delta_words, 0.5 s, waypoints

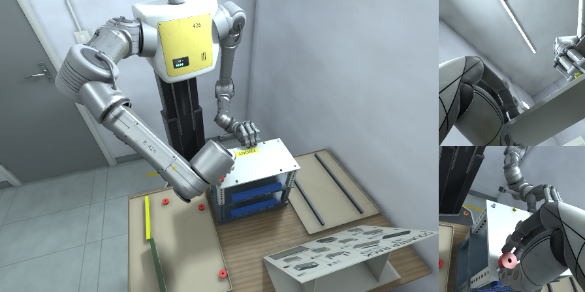R -11 581 439, 0 100 0, 24 0 97, 18, tips 16 32 134, 26 67 135, 7 67 135, -11 47 60. L 102 600 597, 27 9 -96, -3 100 9, 25, tips 11 -2 133, 22 -42 120, 5 -43 116, -11 -42 114. Base. Camera 871, -2 71 71, 100 2 0

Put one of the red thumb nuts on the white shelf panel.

R right 1 down 6 near 5 close 15t499516495i499492497m500492497r500500500 L down 2 near 1 tipaway 0 close 1t500501500i500501499m500500500r499505498 B500500500
